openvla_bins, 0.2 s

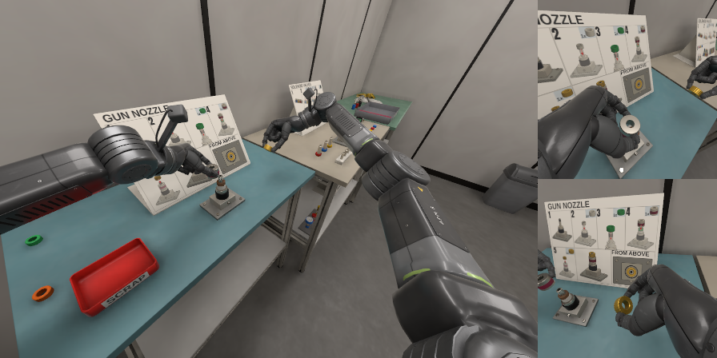R 2 -113 622, -51 86 3, -73 -45 51, 15, tips 15 26 124, 15 66 125, 7 45 62, -10 43 56, -22 42 51. L -158 -28 494, 56 40 72, 48 55 -68, 17, tips 15 -24 124, 16 -69 125, 6 -44 64, -10 -42 57, -22 -41 52. Base. Camera 435, 8 -80 -59

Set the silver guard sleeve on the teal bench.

128 128 127 128 128 128 1 128 128 128 128 128 128 128 128 128 128 128 128 128 128 128 110 157 124 128 128 128 7 128 128 128 128 128 128 128 128 128 128 128 128 128 128 128 128 128 128
